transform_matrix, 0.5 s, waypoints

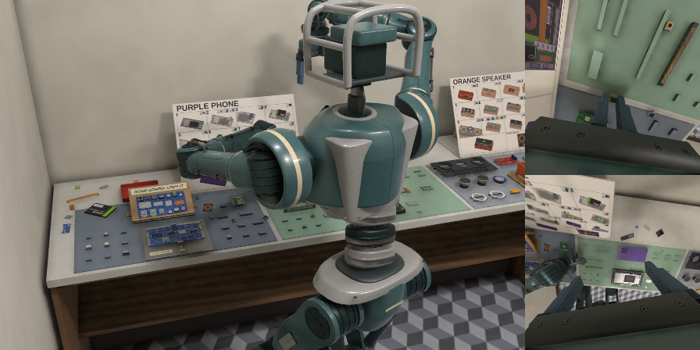R 447 -240 377, 0 0 -100, 0 -100 0, 110. L 428 -30 41, 0 -1 -100, -97 25 0, 14. Base. Camera -837 886 953, 71 -51 -48, -58 -81 1
right matrix: 1.000 0.000 0.000 0.447 0.000 -1.000 0.001 -0.240 0.000 -0.001 -1.000 0.377; gripper: 0.110
left matrix: -0.245 -0.969 0.002 0.428 -0.969 0.245 -0.005 -0.030 0.004 -0.003 -1.000 0.041; gripper: 0.014
base: 0.000 0.000 0.000

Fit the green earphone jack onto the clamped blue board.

right matrix: 1.000 0.000 0.000 0.447 0.000 -1.000 0.000 -0.239 0.000 0.000 -1.000 0.377
left matrix: -0.297 -0.955 -0.002 0.428 -0.955 0.297 -0.004 0.129 0.004 0.001 -1.000 0.072; gripper: 0.000
